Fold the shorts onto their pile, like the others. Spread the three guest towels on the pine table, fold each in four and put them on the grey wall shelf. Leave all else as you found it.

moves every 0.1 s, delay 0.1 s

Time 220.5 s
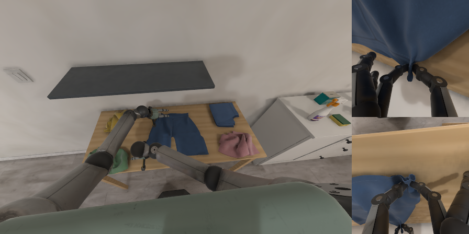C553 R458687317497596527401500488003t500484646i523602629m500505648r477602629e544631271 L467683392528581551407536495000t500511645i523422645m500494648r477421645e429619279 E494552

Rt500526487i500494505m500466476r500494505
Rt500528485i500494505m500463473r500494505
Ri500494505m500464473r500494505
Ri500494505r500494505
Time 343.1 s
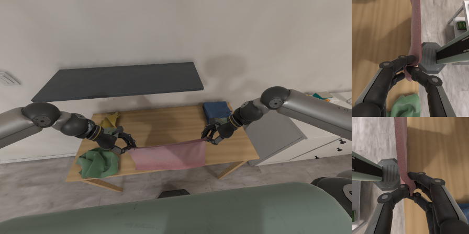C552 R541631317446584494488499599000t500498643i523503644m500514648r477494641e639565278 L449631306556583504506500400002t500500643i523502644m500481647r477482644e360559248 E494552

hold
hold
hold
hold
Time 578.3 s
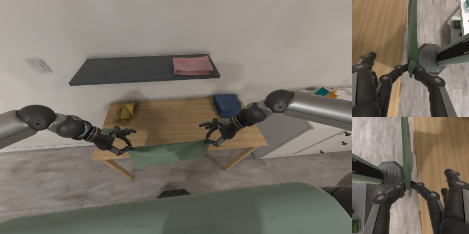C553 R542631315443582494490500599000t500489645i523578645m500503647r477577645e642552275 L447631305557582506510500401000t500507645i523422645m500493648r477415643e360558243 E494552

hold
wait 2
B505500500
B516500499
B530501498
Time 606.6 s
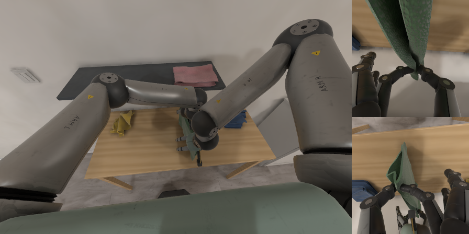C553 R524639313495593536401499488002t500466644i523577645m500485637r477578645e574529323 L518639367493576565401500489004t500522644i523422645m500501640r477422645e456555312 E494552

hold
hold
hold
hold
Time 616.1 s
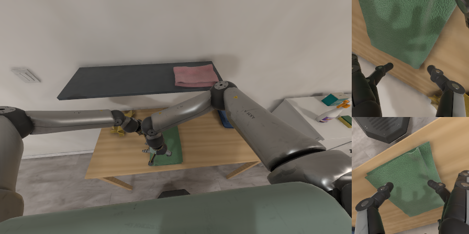C553 R481671313499599511404496529073t500454645i523600632m500545646r477603629e546568323 L460672353523588542414538466074t500546645i523397629m500455647r477398629e388566290 E494552

R522498508494513505500 L502497488492487497500
R520499508494513505500 L502498489492487497500
R518499508494513505500 L502498490492486497500
R516499508494513505500 L502499490492487497500
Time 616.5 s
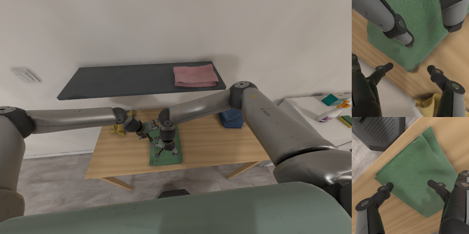C553 R490671317492600502413492549073t500454645i523600632m500545646r477603629e563570325 L460671347519592535425537445074t500546645i523397629m500455647r477398629e389567290 E494552

R514500508495513505500 L502499491492487497500
R512500508496513504500 L502499492492487496500
R512500509497513504500 L502500492492488495500
R512501509497513504500 L502500493493488495500
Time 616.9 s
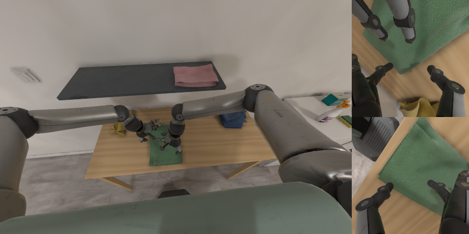C553 R496671321485599497425491565073t500454645i523600632m500545646r477603629e575572323 L461671344519594527441533427074t500546645i523397629m500455647r477398629e389568291 E494552

R511501509497512504500 L503500493493487495500e501501501
R510501510497513503500 L503501493492487495500
R510502510497513503500 L504502494492488494500
R509503510497513504500 L504502493492488494500
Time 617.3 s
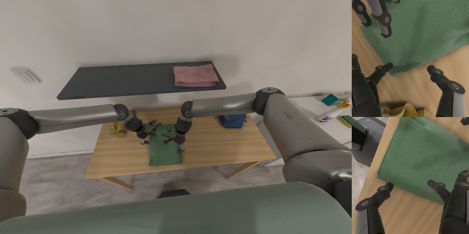C553 R500671325480598495438491578073t500454645i523600632m500545646r477603629e584573321 L462671341521595521456529415074t500546645i523397629m500455647r477398629e389569290 E494552

R509503511496513504500 L504502493492487495500
R508503511496513504500 L505503494493487495500
R507503511497513504500 L505504495493487495500
R506504511497513504500 L504504495492487495500
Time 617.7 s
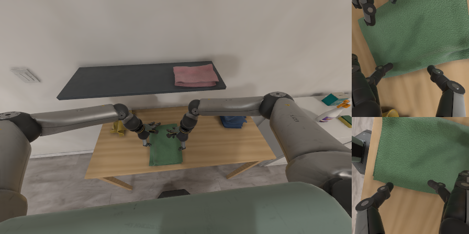C553 R503673330474596494455493589073t500454645i523600632m500545646r477603629e591576318 L464672338526595514476521405074t500546645i523397629m500455647r477398629e389572289 E494552

R505505511497513504500 L505504495492488494500
R503505512497513504500 L505504496493488494500
R502504511497511503500 L505504496494489495500
R502503509498510503500 L504504496494490496500
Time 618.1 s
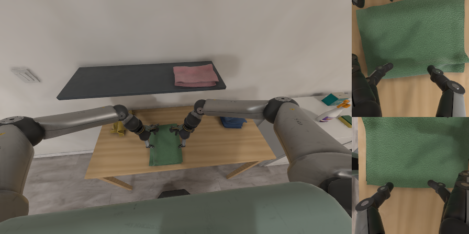C553 R505675336466594496477496597073t500454645i523600632m500545646r477603629e595579315 L466675336533594508499509400074t500546645i523397629m500455647r477398629e389575288 E494552

R501502507499508502500 L503503498495492497500
R501502504499505501500 L503501498497495498500
R499501502499502501500 L502500499
hold
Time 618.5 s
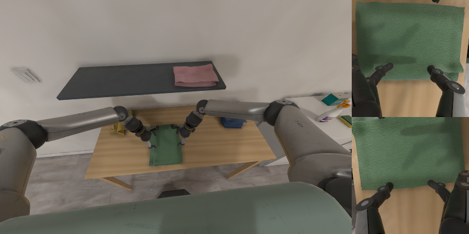C553 R506676339463593497488498599073t500454645i523600632m500545646r477603629e596581314 L468676336536593506511502401074t500546645i523397629m500455647r477398629e389578287 E494552

R500499499 L500500499500500500500
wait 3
L500499499
L499499499
hold
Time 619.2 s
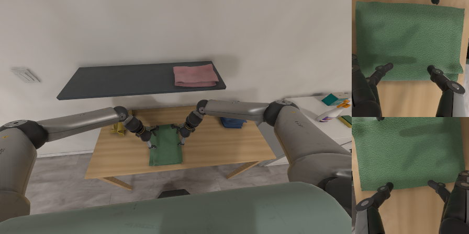C553 R506677340463593497489499599073t500454645i523600632m500545646r477603629e596581314 L468677336537593505512501401074t500546645i523397629m500455647r477398629e390578287 E494552

hold
hold
R500501499 L501501499
R499503499 L501503499
R498506499 L501506498e504501503
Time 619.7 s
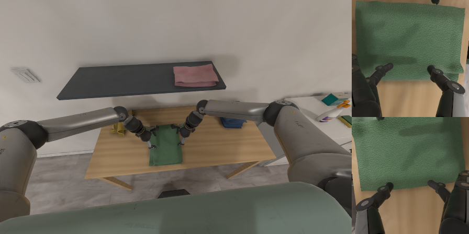C553 R506677340463593497489499599073t500454645i523600632m500545646r477603629e596581314 L468677336537593505512501401074t500546645i523397629m500455647r477398629e390578287 E494552

R497509499 L502509498
R497511499 L503511499
R498512499 L502512499
R498511499 L501511499
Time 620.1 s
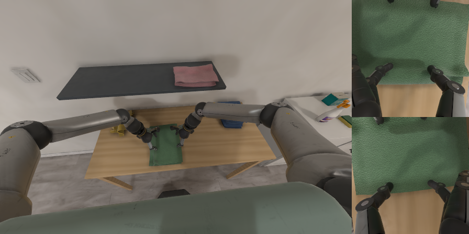C553 R504682340463593496489499599073t500454645i523600632m500545646r477603629e594583314 L469682335537593505512501401074t500546645i523397629m500455647r477398629e391580288 E494552

R497509499 L502509499
R498507499 L502507499
R499505499e495500502 L501504498
L501502498
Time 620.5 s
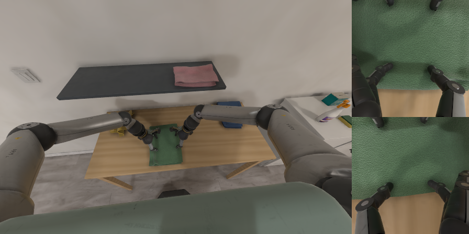C553 R503686340463593497489499599074t500454645i523600632m500545646r477603629e592586314 L469686335537593505512501401074t500546645i523397629m500455647r477398629e393582288 E494552

R500501499
hold
hold
Rm500500501 L500501499
Lm500501500
L500501499t500501500
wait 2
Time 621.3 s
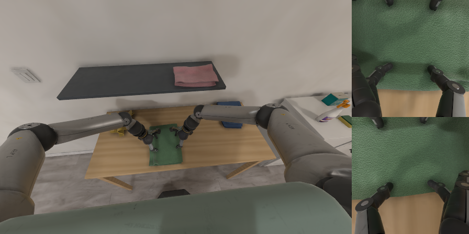C553 R503686340463593497489499599073t500453645i523600632m500545647r477603629e591585314 L469686336537593506512501401074t500547645i523397629m500455646r477398629e393583288 E494552

Rt500504500i500503497m500497500 Lt500497500m500504500
Rt500505500m500495500 Lt500495500m500505500
hold
Rt500505500m500495500 L500501499t500495500m500505500
Rt500505500m500495500 Lt500495500m500505500
Rt500505500m500495500 Lt500495500m500505500
Rt500505500m500495500 Lt500495500m500505500
Rt500505500m500495500 Lt500495500m500505500
Rt500505500m500495500 Lt500495500m500505500
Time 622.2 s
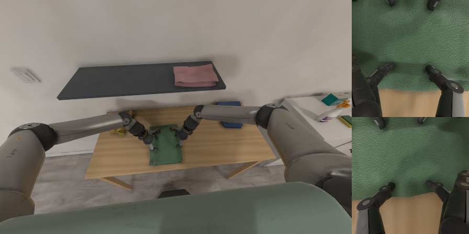C553 R503686340462593497489499599064t500458645i523599632m500540647r477603629e591585314 L469686336537593506512501401064t500541645i523397629m500460646r477398629e393583288 E494552

Rt500505500m500495500 Lt500495500m500505500
Rt500505500m500495500 Lt500495500m500505500
Rt500505500m500495500 Lt500495500m500505500
Rt500505500m500495500 Lt500495500m500505500
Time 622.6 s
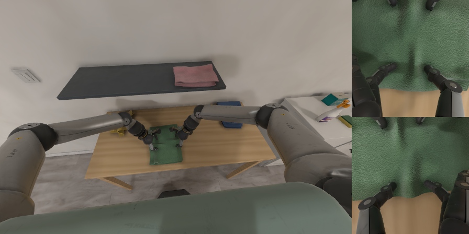C553 R503686340462593497489499599057t500462645i523599632m500537647r477603629e591585314 L469686336537593505512501401058t500538645i523397629m500463646r477398629e393583288 E494552

Rt500505500m500495500 Lt500495500m500505500
Rt500505500m500495500 Lt500495500m500505500
Rt500505500m500495500 Lt500495500m500505500
Rt500505500m500495500 Lt500495500
Rt500505500m500495500 Lt500495500m500505500
Rt500505500m500495500 Lt500495500m500505500
Rt500505500m500495500 Lt500495500
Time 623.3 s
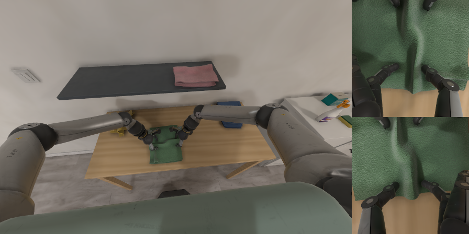C553 R503686340462593497489499599046t500468645i523599632m500531647r477603629e591585314 L469686336537593505512501401046t500532645i523397629m500469646r477398629e393583288 E494552

Rt500505500m500495500 Lt500494500m500505500
Rt500505500m500495500 Lm500505500
Rt500505500m500495500 Lt500494500
Rt500505500m500495500 Lt500494500m500505500
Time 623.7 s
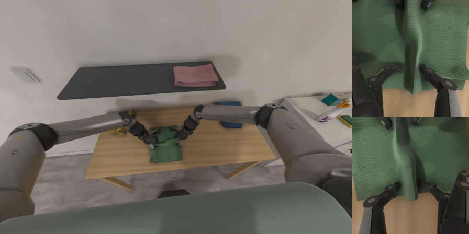C553 R503686340462593497489499599038t500471645i523599632m500527647r477603629e591585314 L469686336537593505512501401039t500528645i523397629m500472647r477398629e393583288 E494552

Rt500505500m500495500 Lt500494500m500505500
Rt500506500m500495500 Lt500494500m500505500
Rm500495500 Lt500494500m500505500
Rt500506500m500494500 Lt500494500m500506500
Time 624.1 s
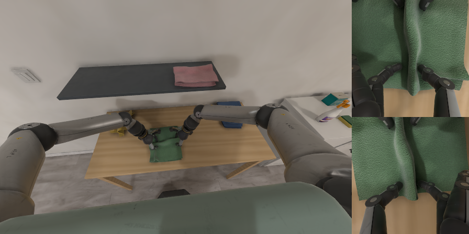C553 R503686340462593497489499599030t500476645i523599632m500523647r477603629e591585315 L469686336537593505512501401032t500524645i523397629m500475647r477398629e393583288 E494552

Rt500506500m500494500 Lt500494500
Rt500506500m500494500 Lt500494499m500506499
Rt500506500m500494500 Lt500493499m500506499
Rt500506500m500494500 Lm500506500
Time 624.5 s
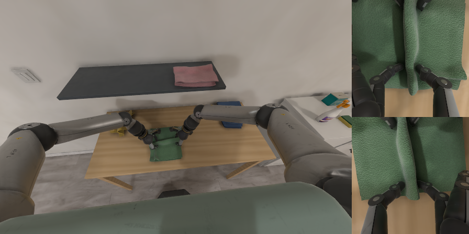C553 R503686340462593497489499599020t500480645i523599632m500518647r477603629e591585315 L469686336537593505512501401023t500519645i523397629m500478647r477398629e393583288 E494552

Rt500506499m500494499 Lt500494500m500505500
Rt500507499m500493499 Lt500495500m500506500
Rt500502499m500493499 Lt500495500m500507500
Rt500502499m500497499 Lt500494499m500507499
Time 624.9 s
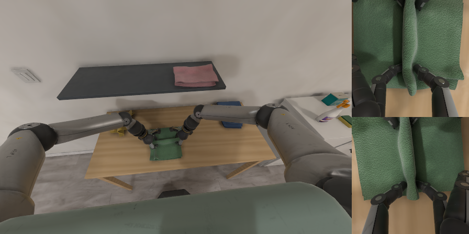C553 R503686340462593497489499599013t500484646i523599632m500515647r477603629e591585315 L469686336537593506512501401015t500515645i523397629m500481647r477398629e393583288 E494552

Rt500511496i500502498m500483493r500498502 Lt500498499m500503499
Rt500521491i500499501m500470484r500495505 Lt500488495i500503502m500518493r500501501
Rt500528486i500496503m500462476r500494505 Lt500480490i500506505m500531484r500504504
Rt500526486i500494504r500493505 Lt500473485i500506505m500539476r500506505
Ri500494504r500494505 Li500506505m500536478r500507506
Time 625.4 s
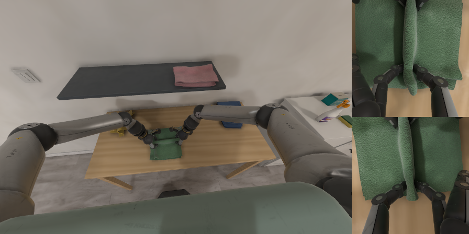C553 R503686340462593497489499599005t500487645i523597634m500510646r477599633e591585314 L469686336537593506512501401007t500511645i523400631m500487646r477398630e393583288 E494552

Ri500493504r500493505 Li500506505r500506505
Ri500493504m500465478r500493504 Li500507505r500506505
Ri500493504r500494504 Li500507504r500507505
Ri500493504r500493504 Li500507504
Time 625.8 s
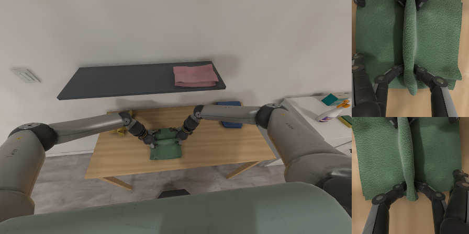C553 R503686340462593497489499599005t500487645i523589639m500510646r477591638e591585315 L469686336537593506512501401005t500511644i523407637m500488645r477405636e393583288 E494552

R501502499i500493504r500493504 Li500507504
Ri500493504 Li500507504r500504503
Rr500494503 Li500507504
Ri500497501r500494503 Li500506503
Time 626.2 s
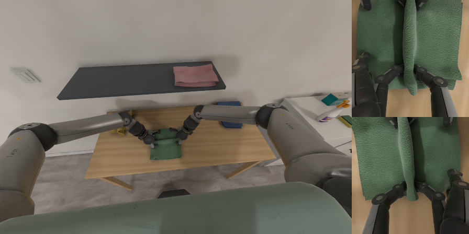C553 R503686340462593497489499599005t500487645i523581644m500510646r477586641e591585315 L469686336537593506512502401005t500511644i523416642m500488645r477409638e393583288 E494552

Rr500494503 Lr500502502
Rr500493503 Li500503501
R501499498 L499499499
R501495497 L499494499
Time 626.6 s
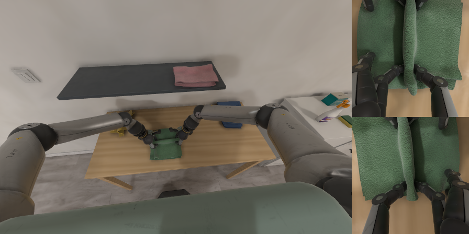C553 R503685340462593497489498599005t500488645i523578645m500510646r477583642e591585315 L469686336537593506512502401005t500511644i523422645m500488645r477410639e393583288 E494552

R501488497 L499486498
R502480495r500497502 L500479496
R502474493 L501473495e493486500
R502470491 L500470493e492483500
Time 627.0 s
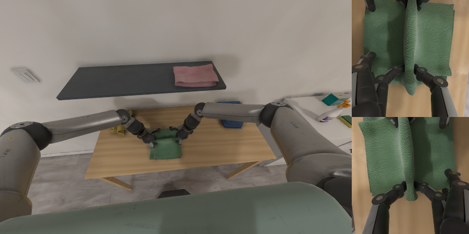C553 R503679338463593497489499599004t500488645i523578645m500510645r477578645e594583314 L470679334537593506512501401005t500511644i523422645m500488645r477412641e391580287 E494552

R503469490 L501468491
R503469489 L502469488
R503469487 L503470487
R503469487500500500500e509484501 L503469487
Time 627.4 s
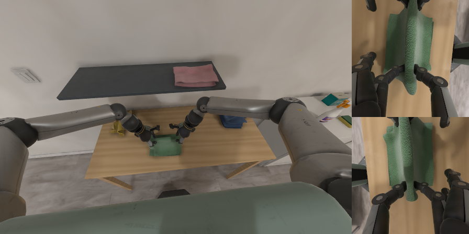C553 R504666334463593497489499599004t500488645i523578645m500510645r477578645e598578314 L470666330537593506512502401005t500511644i523422645m500488645r477412641e387574286 E494552

R504469488 L503469487
R503468488 L502468487e494484499
R503469488 L502469488e496484500
R503469489 L502469489e495484499
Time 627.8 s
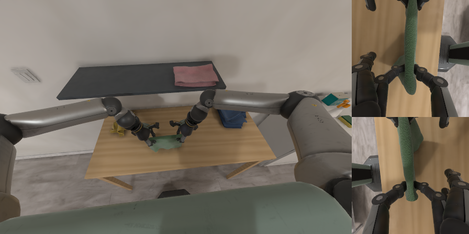C553 R505654330463593497489498599004t500488644i523578645m500510645r477578645e603570314 L472653326537593506512502401005t500511644i523422645m500488645r477412641e383568285 E494552

R502468492 L502469492
R502467495500499500500 L502467495500501500500
R502468496500498500500 L501468496500502500500
R502467496500497500500 L501467496500503500500
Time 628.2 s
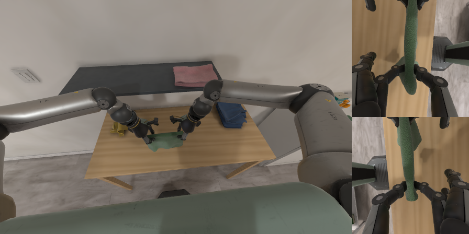C553 R506640326463593497489498599004t500488644i523578645m500510645r477578645e605564314 L473640323537593506511502401005t500511644i523422645m500488645r477412641e381561285 E494552

R502466497 L501466497
R501467497500498500500e501480501 L501467497500502501500
R501467498500497500500 L501467498500503500500
R501466499500497500500e500478502 L501467498499503500500
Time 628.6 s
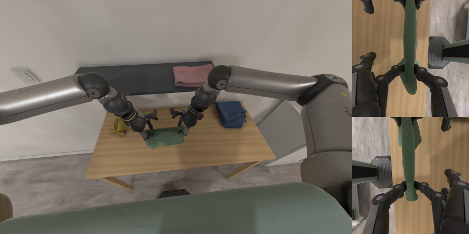C553 R507624325462593496485498599004t500488644i523578645m500510645r477578645e606556314 L473624321537593505507502400005t500511644i523422645m500488645r477412641e381554285 E494552

R501466498500498500500e501473500 L500467499500502500500m500534479
R501467498500498500500e499472499 L500467499500502500500e503478500
R500467499500497500500e498476499 L500466499500503500500e501470498
R500467499500497500500e498474498 L500467499500503500500e502472497
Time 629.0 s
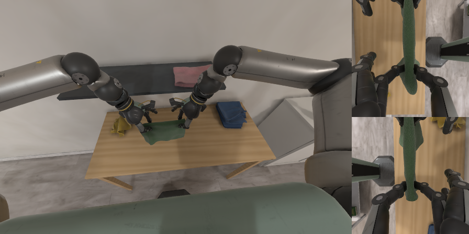C553 R507609325463593495481498598004t500488644i523578645m500510645r477578645e607545314 L473609321538593503504502400005t500511644i523422645m500488645r477412641e381545285 E494552

R500466499501497500500e499472496 L500466499501502500500e501474496
R500466499e499474495 L500466499501502500500e503472496
R500466499500498500500e499472494 L500467499500502500500e503476496
R500466500501498500500e498474493 L500467499501502500500e504479496
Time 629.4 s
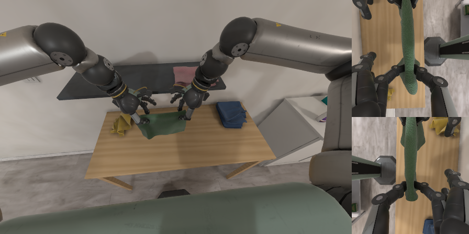C553 R507595325463593495478497597004t500488644i523578645m500510645r477578645e606533312 L473594321538593503500504400005t500511644i523422645m500489645r477412641e382533283 E494552

R499466502e497480495 L498466502e503475493
R497465503502500501500e495480495 L496465504502499500500e503475492
R495466506502501501500e494474493 L495466506e503476491
R494468508502501500500e492475494 L494468507502499500500e504476490
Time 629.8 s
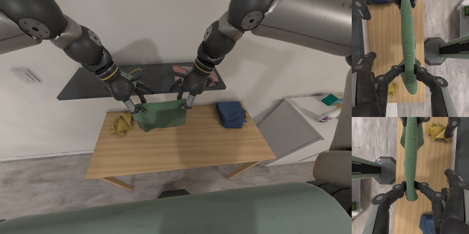C553 R506580327462592497477494597004t500488644i523578645m500510645r477578645e605523309 L472579323538592506500506400004t500511644i523422645m500489645r477412641e382522279 E494552

R493471509502501500500e489482497 L492472509502499500500e504481492
R491475511502501501500 L490475512503499500500e503485493
R487480515503501501500 L487479515e502485491
R482482520503501500500 L482481519503499500500e502487491
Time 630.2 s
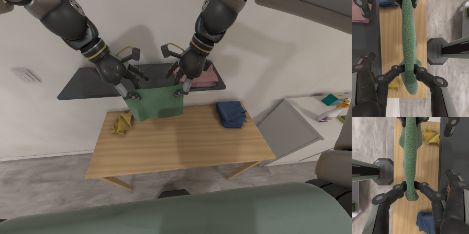C553 R502568332461592500479491597004t500488644i523578645m500510645r477578645e601514308 L468568328538592509502509400004t500511644i523422645m500488645r477412641e383514275 E494552

R479486521503501500500 L478486521503499500500e500493494
R477491522503502501500 L477492522503499500500e500492494
R483496516503502501500 L483496516e501492494
L493498506501499500500
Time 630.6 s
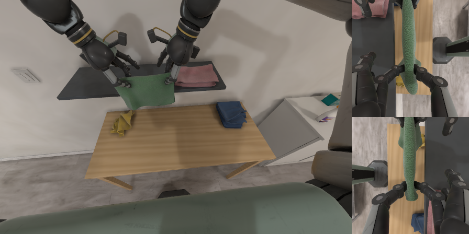C553 R493563342461592504481488597004t500488644i523578645m500510646r477578645e591509310 L459563338538592513503513401004t500510644i523422645m500488645r477412641e384509271 E494552

hold
hold
R502499499
hold
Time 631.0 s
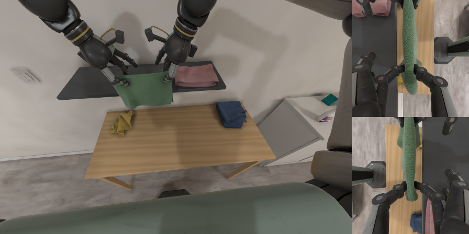C553 R492562342461592505481486597004t500488644i523578645m500510646r477578645e589509311 L458562338538592514504513401004t500510644i523422645m500488645r477412641e384508270 E494552

hold
hold
R501499498
hold
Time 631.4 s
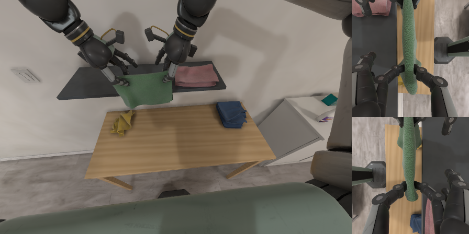C553 R492563342461592505482486597004t500488644i523578645m500510646r477578645e589509311 L458563338538592514504513401004t500510644i523422645m500488645r477412641e384508270 E494552

hold
hold
hold
hold
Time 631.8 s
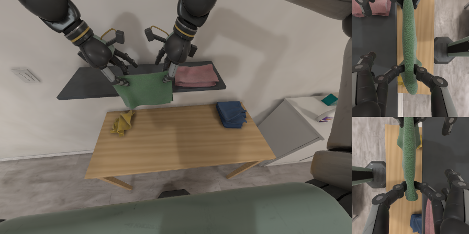C553 R492562342461592505482486597004t500488644i523578645m500510646r477578645e589509311 L458562338538592514504513401004t500510644i523422645m500488645r477412641e384508270 E494552

hold
hold
hold
hold
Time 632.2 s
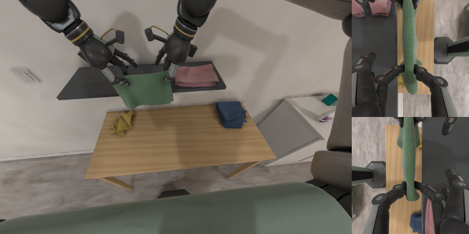C553 R492562342461592505482486597004t500488644i523578645m500510646r477578645e589509311 L458563338538592514504513401004t500510644i523422645m500488645r477412641e384508270 E494552

hold
hold
hold
hold
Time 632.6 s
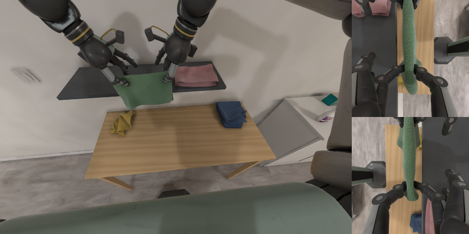C553 R492562342461592505482486597004t500488644i523578645m500510646r477578645e589509311 L458563338538592514504513401004t500510644i523422645m500488645r477412641e384508270 E494552

hold
hold
hold
hold
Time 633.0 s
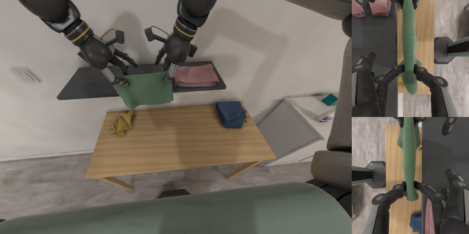C553 R492562342461592505482486597004t500488644i523578645m500510646r477578645e589509311 L458563338538592514504513401004t500510644i523422645m500488645r477412641e384508270 E494552

hold
hold
hold
hold
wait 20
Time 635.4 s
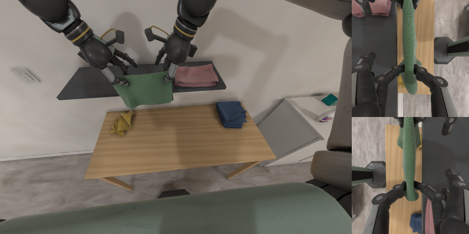C553 R492562342461592505481486597004t500488644i523578645m500510646r477578645e589509311 L458563338538592514504513401004t500510644i523422645m500488645r477412641e384508270 E494552

hold
hold
hold
hold
hold
